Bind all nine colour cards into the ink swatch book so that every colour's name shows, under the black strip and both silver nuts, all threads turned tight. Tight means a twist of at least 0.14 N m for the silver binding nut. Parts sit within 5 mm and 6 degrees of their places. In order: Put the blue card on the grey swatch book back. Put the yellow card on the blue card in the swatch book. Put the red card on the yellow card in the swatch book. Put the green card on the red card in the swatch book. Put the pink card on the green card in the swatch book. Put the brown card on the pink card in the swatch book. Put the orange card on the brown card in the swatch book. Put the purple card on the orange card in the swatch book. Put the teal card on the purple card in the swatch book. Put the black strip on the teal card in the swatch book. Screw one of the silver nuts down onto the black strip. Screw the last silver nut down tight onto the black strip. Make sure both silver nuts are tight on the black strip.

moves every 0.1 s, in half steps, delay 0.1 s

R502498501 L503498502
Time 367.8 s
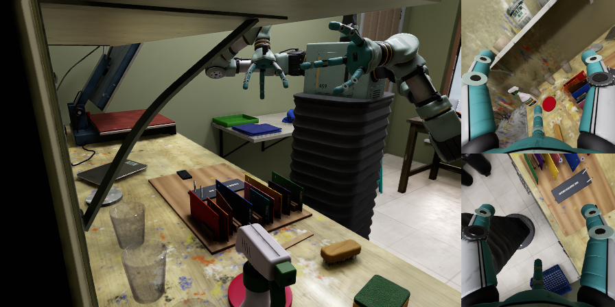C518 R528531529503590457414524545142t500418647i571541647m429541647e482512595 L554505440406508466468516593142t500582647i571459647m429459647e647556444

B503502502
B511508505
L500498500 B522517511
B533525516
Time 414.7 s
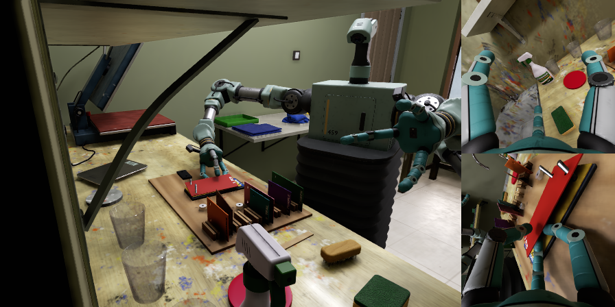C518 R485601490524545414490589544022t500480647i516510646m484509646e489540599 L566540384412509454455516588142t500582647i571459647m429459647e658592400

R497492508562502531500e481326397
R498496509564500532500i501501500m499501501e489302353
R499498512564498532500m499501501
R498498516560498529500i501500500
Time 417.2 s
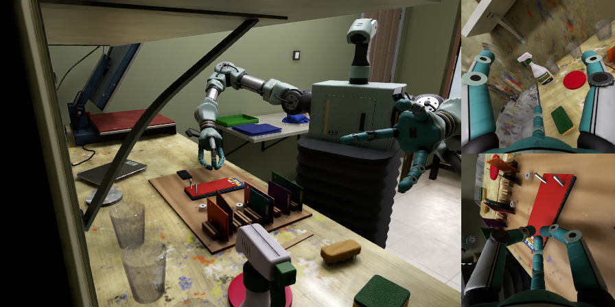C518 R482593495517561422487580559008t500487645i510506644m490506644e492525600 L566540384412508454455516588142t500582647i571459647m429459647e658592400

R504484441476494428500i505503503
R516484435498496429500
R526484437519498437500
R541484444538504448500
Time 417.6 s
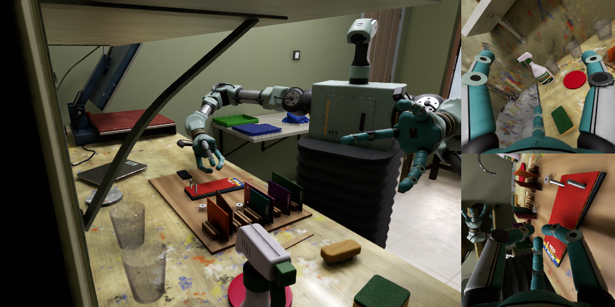C518 R482590486537538415516587546015t500484646i513508647m486508647e488546598 L566540383412509454455516588142t500582647i571459647m429459647e658592400

R550482450548508458500
R557482453555512469500
R563482455558516475500
R571480458559522481500
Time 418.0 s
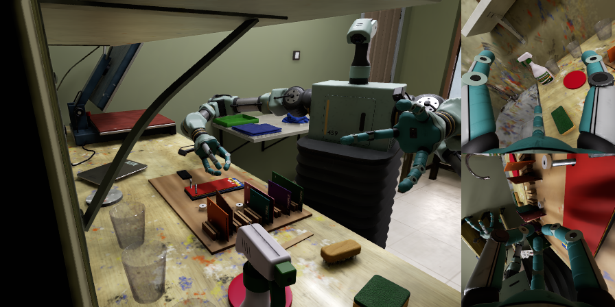C518 R490588478546545423538568563016t500484646i513508647m486508647e484557590 L566540383412509454455516588142t500582647i571459647m429459647e658592400

R577478460561526485500
R588478461563532489500
R598476461568538493500
R610476459570544499500
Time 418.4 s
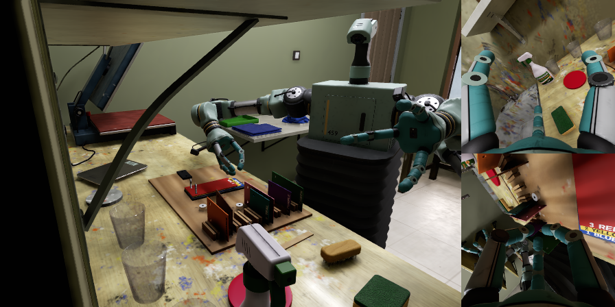C518 R501586471543564436551541576016t500484646i513508647m486508647e479560578 L566540383412509454455516588142t500582647i571459647m429459647e658592400

R618474460572550503500
R627474462570554509500
R629476466567556514500
R622482473559552518500
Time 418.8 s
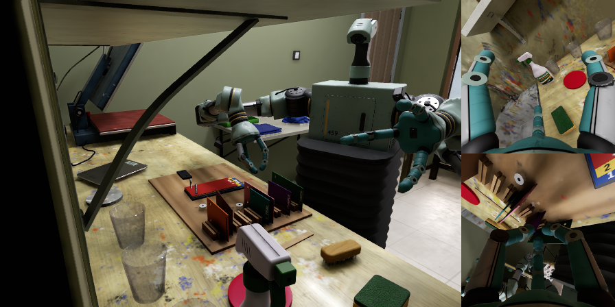C518 R519584466530585457570512571016t500484646i514508647m486508647e473558550 L566540383412509453455516588142t500582647i571459647m429459647e658592400

R607490479550546520500
R582502486538534516500
R560510492526524512500
R535510496515514506500
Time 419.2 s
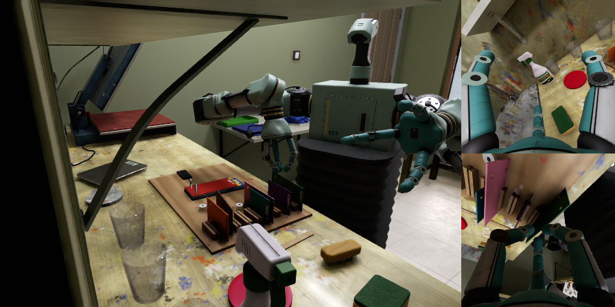C518 R536582462512597478585501552016t500484646i514508647m486508647e477547516 L567540383412508454455516588142t500582647i571459647m429459647e658592400

R517508500508508503500
R506502502
hold
hold
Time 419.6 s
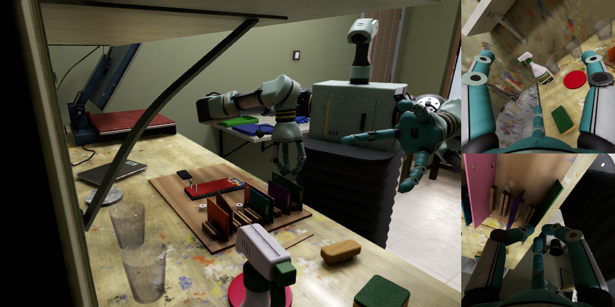C518 R540584461508598484588500547016t500484646i514508647m486508647e480546508 L567540383412508454455516588142t500582647i571459647m429459647e658592400

hold
hold
hold
R499500504
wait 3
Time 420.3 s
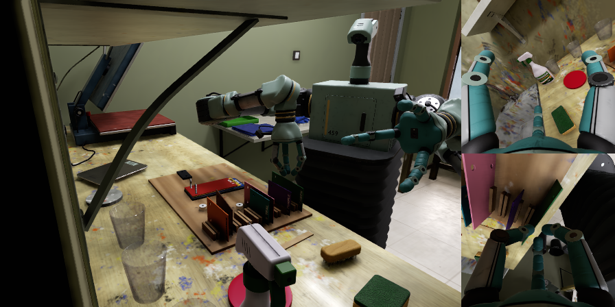C518 R540584461508598484588500547016t500484646i514508647m486508647e480546508 L567540383412509454455516588142t500582647i571459647m429459647e658592400

hold
R498512503
R498526503
R498538503
R500540503
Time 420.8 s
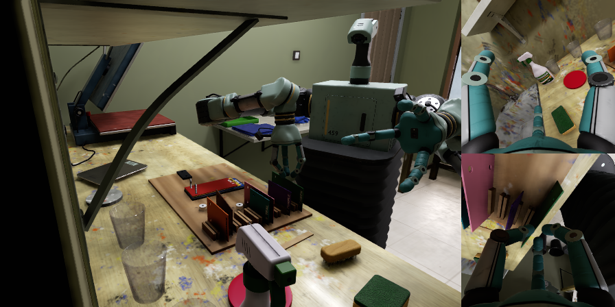C518 R540587462508598485588500547016t500484646i514508647m486508647e480547509 L567540383412508454455516588142t500582647i571459647m429459647e658592400

R500530503
hold
hold
hold
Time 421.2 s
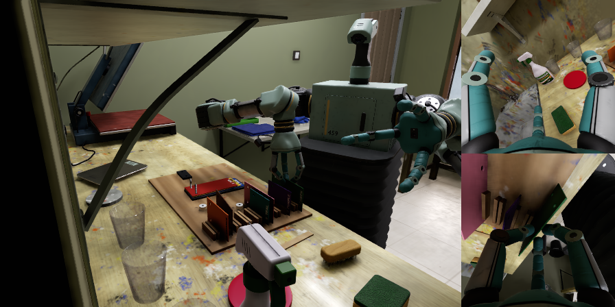C518 R540592462508598485588500547016t500484646i514508647m486508647e480551510 L567540383412509454455516588142t500582647i571459647m429459647e658592400

hold
Rt500504500i496497500m505497500
R500500503
Rt500504500i495497500
Rt500504500i495497499m505497499
Rt500504501i495497500m505497500
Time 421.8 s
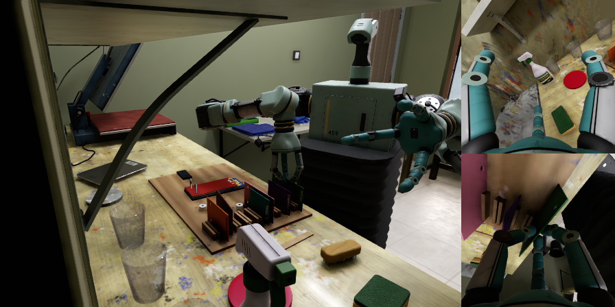C518 R540592462508598484588500547007t500488646i510506647m490506647e480551510 L567540383412508454455516588142t500582647i571459647m429459647e658592400

Rt500499500i499500500
Rm505497500
Rt500506497i493495496m506496496
Rt500512494i487492491m512493491
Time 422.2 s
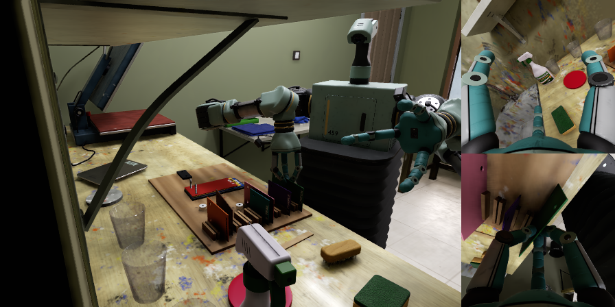C518 R540592462508598484588500547004t500488647i508505647m493504648e480551510 L567540383412508454455516588142t500582647i571459647m429459647e658592400

Rt500516492i482490488m515491487
Rt500514493m515491489
R502498501i484491489
hold
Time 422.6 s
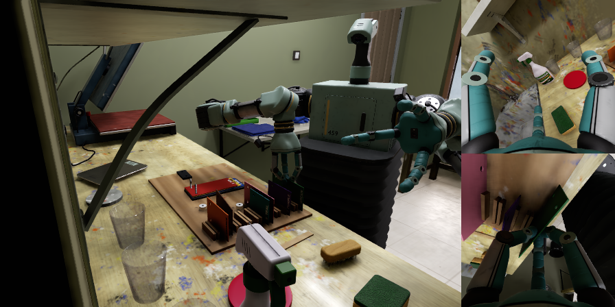C518 R540592462508598485588500547000t500491646i506504646m495504646e480551510 L567540383412509454455516588142t500582647i571459647m429459647e658592400

hold
R500482503
R499462504
R492432511502494501500
R479414522502484501500
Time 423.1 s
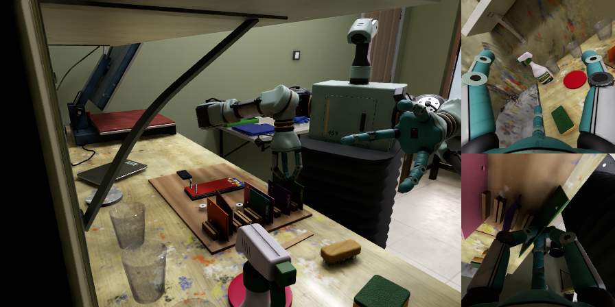C518 R540590462508598485588500547000t500491646i506504646m495504646e480550509 L567540383412509454455516588142t500582647i571459647m429459647e658592400

R451410546502462501500
R421418571496440499500
R396436587485426497500
R384456591473422493500
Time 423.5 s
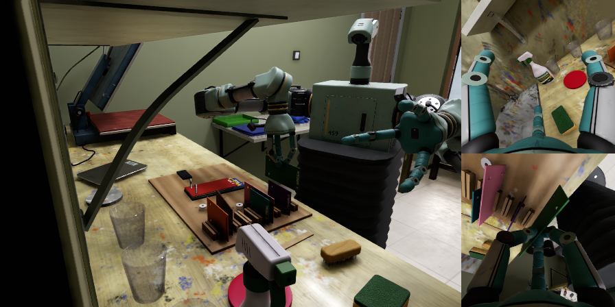C518 R534578467510599487580500560000t500491646i506504646m495504646e477540518 L567540383412508454455516588142t500582647i571459647m429459647e658592400

R378476584461424486500
R377490576449430482500
R378502564438438479500
R383510555428446480500
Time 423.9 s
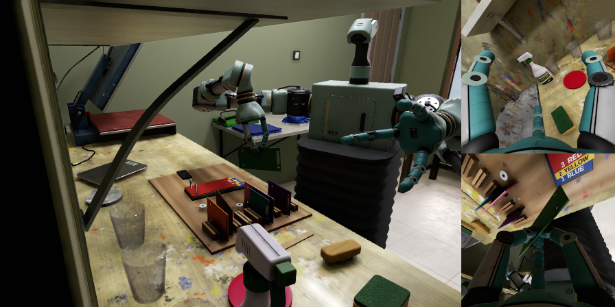C518 R516572480524594476549510587000t500491646i506504646m495504646e472543552 L567540383412508454455516588142t500582647i571459647m429459647e658592400

R389518543423454483500
R396522533420462484500
R406526523419470488500
R417530516421476489500
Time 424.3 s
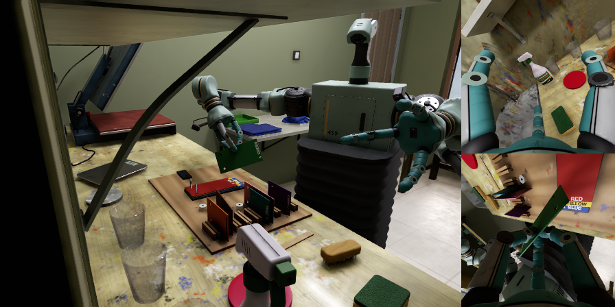C518 R498574486545575451528540587000t500491646i506504646m495504646e480548582 L566540384412508454455516588142t500582647i571459647m429459647e658592400

R427532508423480493500
R433536503425484497500
R440538498424488499500
R443542493426492500500
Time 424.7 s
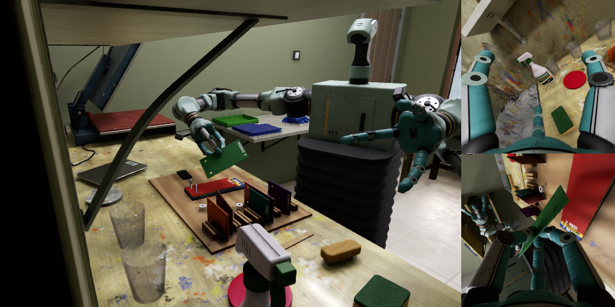C518 R486579488556547432521572567000t500491646i506504646m495504646e484550591 L566540383412509454455516588142t500582647i571459647m429459647e658592400

R452544492432494502500
R458544489438498504500
R472544491452498504500
R482540491465500504500e490548463
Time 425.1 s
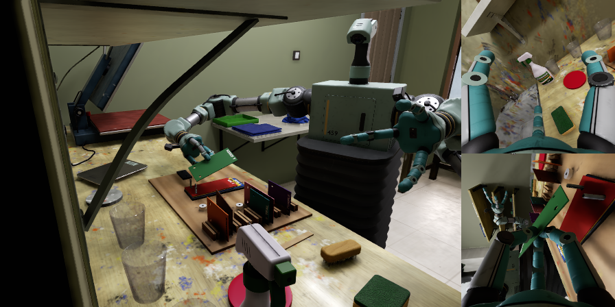C518 R477585486559519422519591536000t500491646i506504646m495504646e483557588 L566540383412509454455516588142t500582647i571459647m429459647e658592400

R492528494478500503500
hold
R503504500
hold
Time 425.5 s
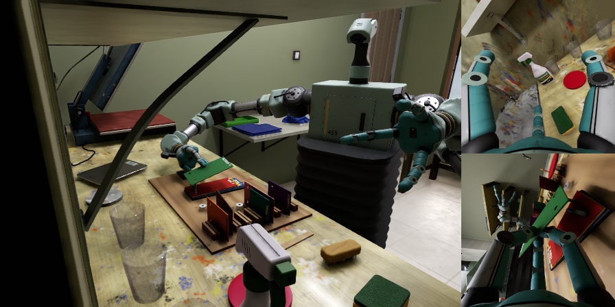C518 R474591485559507419518596521000t500491646i506504646m495504646e482563584 L566540383412509454455516588142t500582647i571459647m429459647e658592400

hold
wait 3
R504496498
R506494499
hold
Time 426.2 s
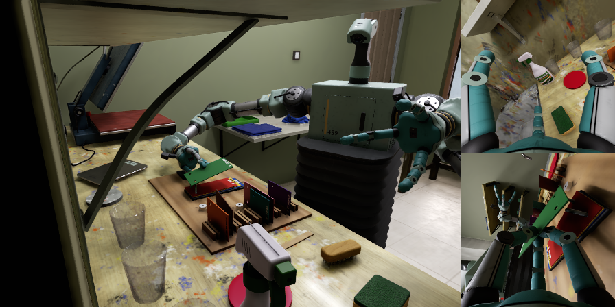C518 R474591485559506419517596520000t500491646i506504646m495504646e482563584 L566540383412509454455516588142t500582647i571459647m429459647e658592400

hold
R503496500
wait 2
R505502496496500499500
R506506495493502500500
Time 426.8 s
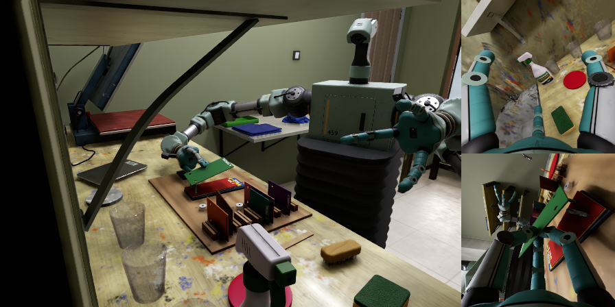C518 R474591485559506419517596520000t500491646i506504646m495504646e482563584 L566540383412509454455516588142t500582647i571459647m429459647e658592400

R506508495
hold
R504502498
hold
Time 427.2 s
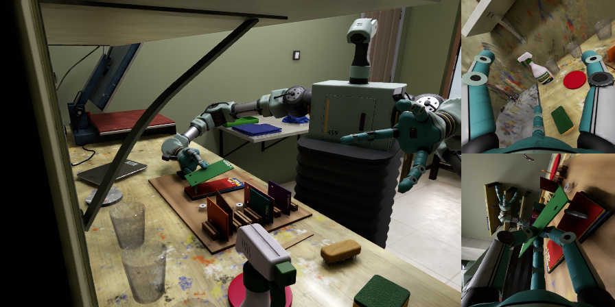C518 R474592484558504419518597517000t500491646i506504646m495504646e482565583 L566540383412509454455516588142t500582647i571459647m429459647e658592400

hold
hold
R500500503
R499502504
R499510504502498501500
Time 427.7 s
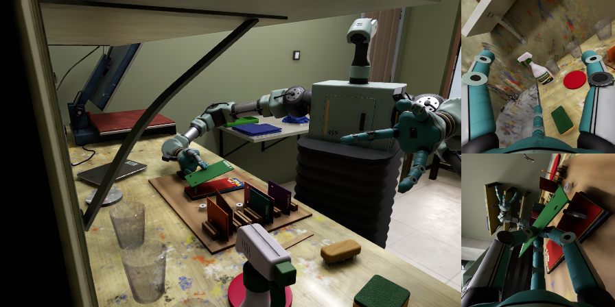C518 R474592484558504419518597517000t500491646i506504646m495504646e482565583 L566540383412509454455516588142t500582647i571459647m429459647e658592400

R500516503
R502520501503498502500
R503518500505500504500
R503512500
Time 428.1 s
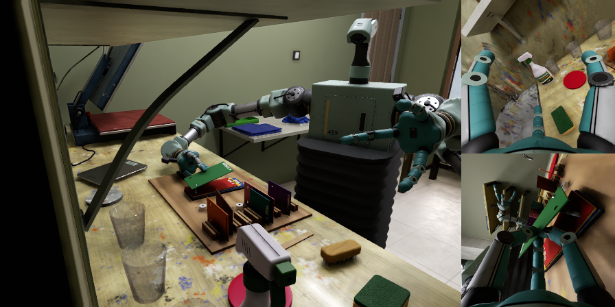C518 R474595484559505419517597518000t500491646i506504646m495504646e482566582 L566540383412509454455516588142t500582647i571459647m429459647e658592400

R503506500
R504502501502500501500
hold
hold
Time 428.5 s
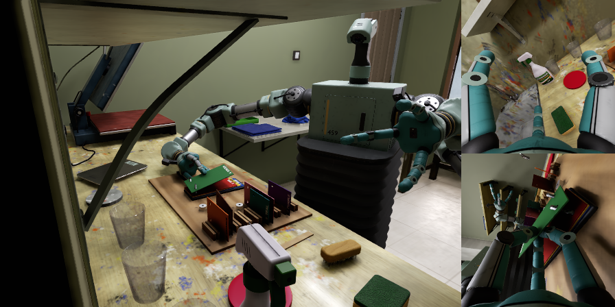C518 R474597484559507419516597520000t500491646i506504646m495504646e482566582 L566540383412509454455516588142t500582647i571459647m429459647e658592400

hold
R500494500505500504500t500509495i488492492m511493492
R501494498511500505500t500503499i496497498m504497498
R500494497516500509500t500499500i501500500m499500500
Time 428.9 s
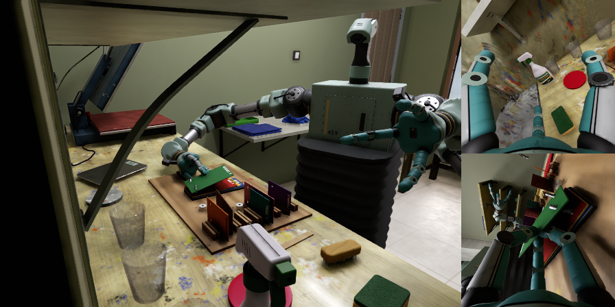C518 R474597484559508419515597521000t500491646i506504646m494504646e482566582 L566540383412509454455516588142t500582647i571459647m429459647e658592400

R501494496522500511500t500498500i502501500m498501500
R501498496529500514500t500497499i503501499m497502499
R501498496537500520500t500496500i504502500m497502500
R502502497548500526500t500490500i510505500m489506500
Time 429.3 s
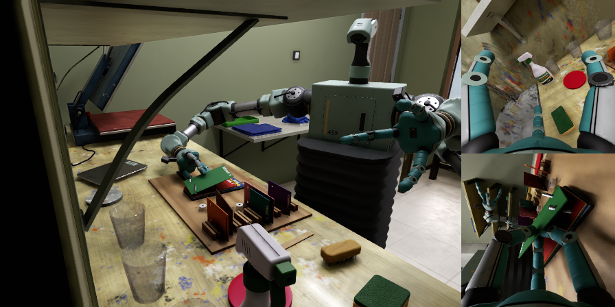C518 R474597484558522421510594533005t500488646i508506646m492506646e482563583 L566540383412509454455516588142t500582647i571459647m429459647e658592400

R504502498557500530500t500493500
R503500500567500534500m490504500
R500500503570500537500t500499500m493502500
R496500509572502538500
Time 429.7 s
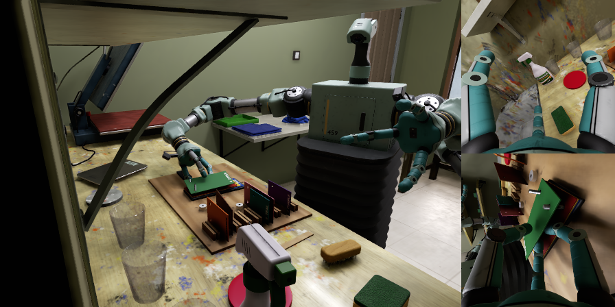C518 R474599484552554434495580560025t500480646i517510646m482511646e481557582 L566540383412509454455516588142t500582647i571459647m429459647e658592400

R492504514570502537500m498500500
R490502520564502535500m501499500
R487498521556502531500i501501501m503498500
R490484517542502524500t500501500i500500501m501500500
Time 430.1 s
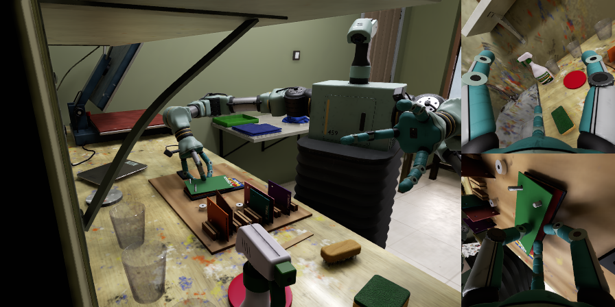C518 R472601486539583459483550585026t500479646i517510646m480512646e478553576 L566540383412509454455516588142t500582647i571459647m429459647e658592400

R493472512530500517500t500506497i493496497m507496497
R500472507518500509500t500499500i500500501m501499500
R502482504509500504500t500498501i502501501
Rm498501502
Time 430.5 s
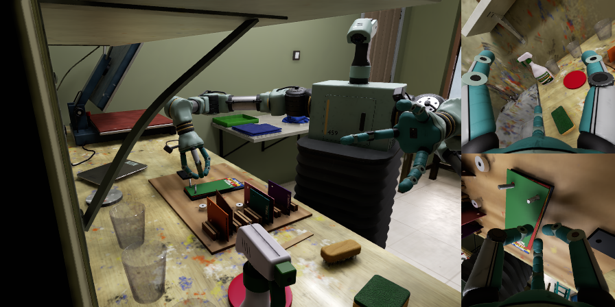C518 R471598489531591474479534592020t500482645i515509646m484509645e476550571 L566540383412509454455516588142t500582647i571459647m429459647e658592400

Ri502501500
hold
hold
R514478491498508493500t500502499i499499499m502499499
R527462480495518486500t500505498i494497498m506497497
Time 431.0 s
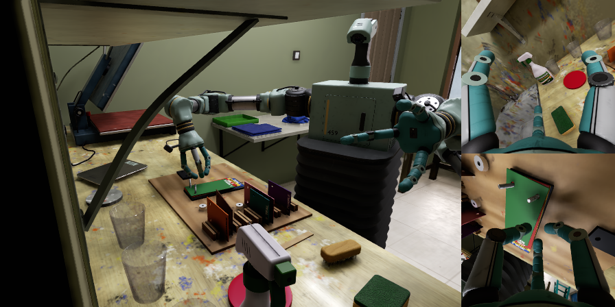C518 R471597489531592474479533592025t500479647i518510646m482510647e476550571 L566540383412509454455516588142t500582647i571459647m429459647e658592400

R548450461493534475500t500504500i498499500m503498500
R566450447495548466500t500502499i498499499m503498499e497500490
R584454433498558462500t500506498i493496497m508496497
R592458426504564458500t500501500i499500500m501500500
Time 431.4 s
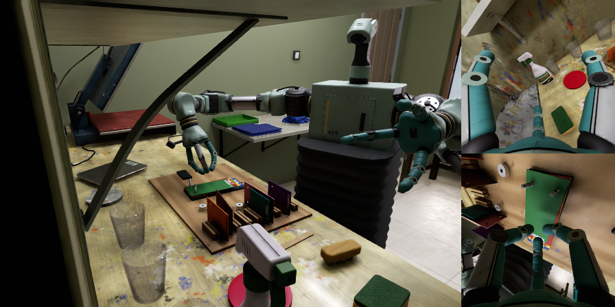C518 R478591482537586466501537593017t500483646i515508645m486508646e476550570 L566540383412509454455516588142t500582647i571459647m429459647e658592400

R595462421510566460500t500505499i494497498m505497498
R594466420514566463500t500498502i503502503m496502503
R591470420523564469500t500502499i498498499m502498499
R588474421528564476500t500497501i503502502m497502502
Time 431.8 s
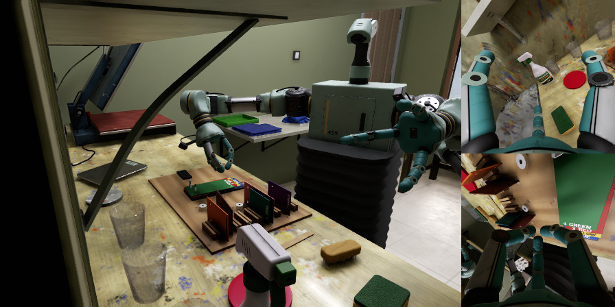C518 R493585470540580456541527587011t500486646i511507645m489506645e475551566 L566540383412509454455516588142t500582647i571459647m429459647e658592400

R588476421535564483500t500498501
R584480423539564491500
R578486428540560500500
R566494437538554508500
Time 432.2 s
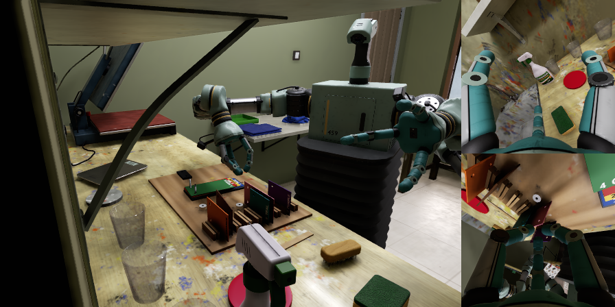C518 R506582457533585459570507571015t500484647i513508646m487508646e472551550 L566540383412509454455516588142t500582647i571459647m429459647e658592400

R550504452533542512500
R535512469523530512500
R519512484514518508500
R509508494
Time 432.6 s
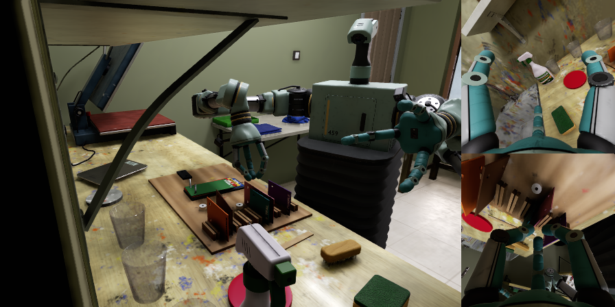C518 R513583449519593469584501554015t500484647i513508646m487508646e473545531 L567540383412509454455516588142t500582647i571459647m429459647e658592400

R503504500
R502500501502500501500
hold
hold
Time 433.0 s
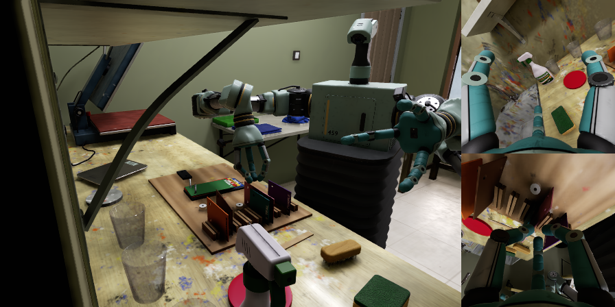C518 R514584449518594471585501552015t500484647i513508646m487508646e474545528 L567540383412508454455516588142t500582647i571459647m429459647e658592400

R502498501
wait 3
R499498504
hold
hold
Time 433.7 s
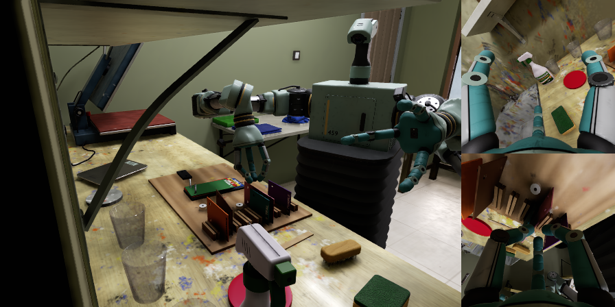C518 R514584449517594471585501553015t500484647i513508646m487508646e474545528 L567540383412509454455516588142t500582647i571459647m429459647e658592400

hold
hold
R502502501508500503500
R502504501516500509500
R503508500525500516500
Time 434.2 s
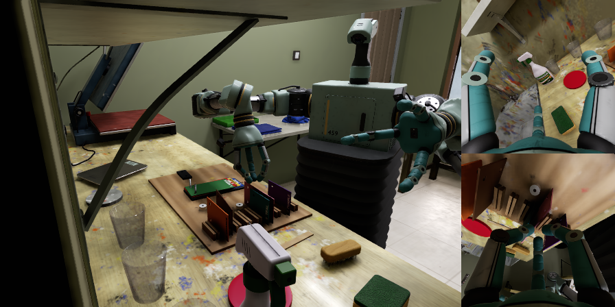C518 R514585449517595472585500553015t500484647i513508646m487508646e474545528 L567540383412509454455516588142t500582647i571459647m429459647e658592400

R504510498530500520500
R504512498532500521500
R503514500529500519500
R502522501522500514500
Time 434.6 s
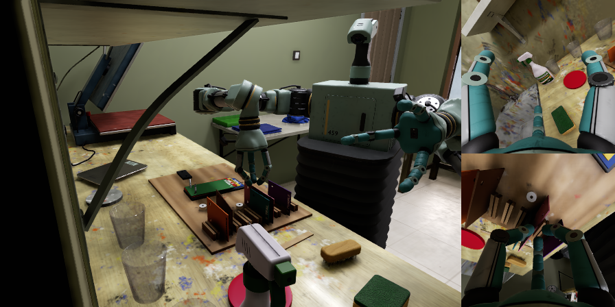C518 R514587449507599488585500553015t500484647i513508646m487508646e476539519 L567540383412509454455516588142t500582647i571459647m429459647e658592400

R500530503
R500526503
R500516503
hold
